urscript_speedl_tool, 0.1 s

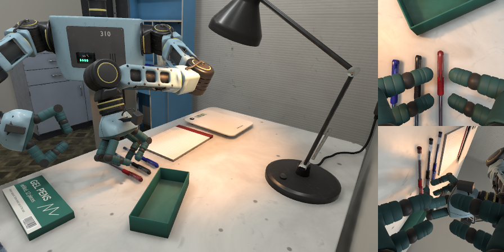R -255 240 491, 82 38 42, 15 -86 49, 19, tips 19 -18 109, 19 18 109, -19 18 109, -19 -18 109. L -133 312 499, 27 94 -21, -61 0 -80, 16, tips 19 16 109, 19 -16 109, -19 -16 109, -19 16 109. Camera 341, 1 38 93, 100 -3 0

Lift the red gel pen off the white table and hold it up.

speedl(in_tool([0.000, 0.000, 0.000, 0.00, 0.00, 0.00]), a=5) # right
rq_move(211) # right
set_thumb([0.000, 0.000, 0.000]) # right
set_index([0.000, 0.000, 0.000]) # right
set_middle([0.000, 0.000, 0.000]) # right
set_ring([0.000, 0.000, 0.000]) # right
speedl(in_tool([0.000, 0.000, 0.000, 0.00, 0.00, 0.00]), a=5) # left
rq_move(219) # left
set_thumb([0.000, 0.000, 0.000]) # left
set_index([0.000, 0.000, 0.000]) # left
set_middle([0.000, 0.000, 0.000]) # left
set_ring([0.000, 0.000, 0.000]) # left
